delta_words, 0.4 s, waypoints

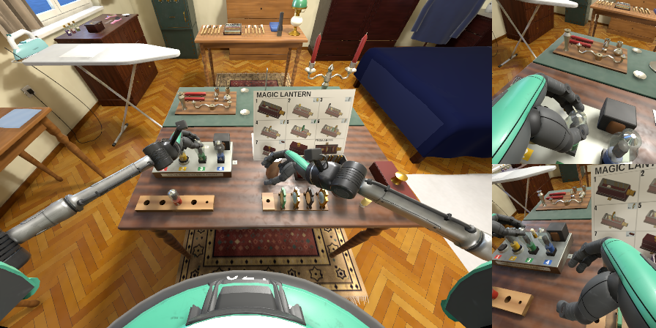R 65 435 317, -74 67 1, 2 1 100, 52, tips 15 13 124, 24 80 125, 6 80 125, -10 40 66, -21 39 60. L -189 487 496, 53 72 45, 60 6 -80, 19, tips 18 -30 124, 26 -62 125, 8 -66 125, -10 -43 56, -22 -42 51. Base. Head 0 50. Camera 642, 0 78 63, 100 0 0

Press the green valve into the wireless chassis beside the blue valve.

R down 1 away 2 tipaway 0 open 1t500500500i500500500r500500500l500500499 L right 1 down 16 near 1 tipnear 1 close 15t501467486i496517493m498517493r500500500l500500500 B500500500
